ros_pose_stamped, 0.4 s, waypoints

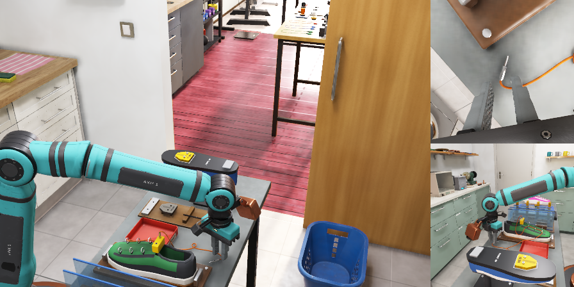R 631 340 878, 0 0 -100, -99 17 0, 24. Camera 1139 -560 1851, -44 75 -50, 86 50 0
pose: {position: {x: 0.6312, y: 0.3403, z: 0.8777}, orientation: {x: 0.643, y: -0.766, z: 0.002, w: 0.001}}
gripper: {position: 0.0238}

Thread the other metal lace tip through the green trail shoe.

pose: {position: {x: 0.6308, y: 0.3404, z: 0.8627}, orientation: {x: 0.655, y: -0.756, z: 0.001, w: 0.001}}
